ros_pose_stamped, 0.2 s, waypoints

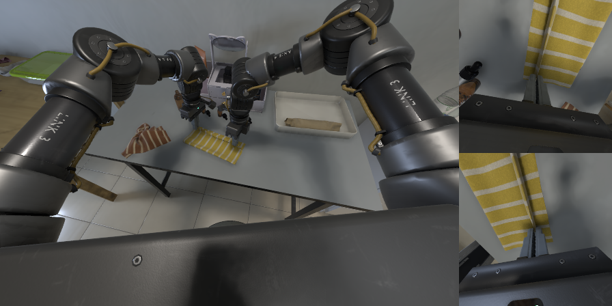R 506 -66 26, -12 7 -99, 83 -53 -14, 4. L 612 106 25, -11 7 -99, -83 53 14, 2. Base. Head -5 58. Camera 119 -6 560, 53 -5 -85, -9 -100 0
right_pose: {position: {x: 0.5056, y: -0.0661, z: 0.0259}, orientation: {x: -0.874, y: -0.480, z: 0.035, w: 0.061}}
right_gripper: {position: 0.0037}
left_pose: {position: {x: 0.6125, y: 0.1063, z: 0.0255}, orientation: {x: 0.479, y: -0.875, z: -0.060, w: 0.033}}
left_gripper: {position: 0.0024}
base: {forward: 0.0000, left: 0.0000, turn_left: 0.000}
head: {pan: -0.089, tilt: 1.011}

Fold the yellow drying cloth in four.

right_pose: {position: {x: 0.5081, y: -0.0676, z: 0.0220}, orientation: {x: -0.875, y: -0.480, z: 0.034, w: 0.060}}
right_gripper: {position: 0.0000}
left_pose: {position: {x: 0.6138, y: 0.1056, z: 0.0220}, orientation: {x: 0.479, y: -0.875, z: -0.062, w: 0.032}}
left_gripper: {position: 0.0000}
base: {forward: -0.0001, left: 0.0000, turn_left: 0.000}
head: {pan: -0.090, tilt: 1.010}
